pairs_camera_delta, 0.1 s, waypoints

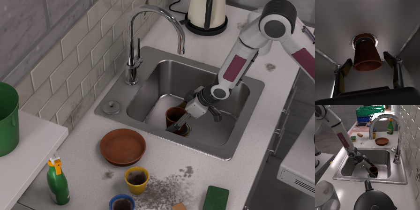R 65 54 1992, -57 43 70, -32 67 -67, 110. Camera 2241, 2 -70 -71

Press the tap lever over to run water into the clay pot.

position x=+20 y=-45 z=-44 rotation rx=-0.1 ry=+0.2 rz=-0.2
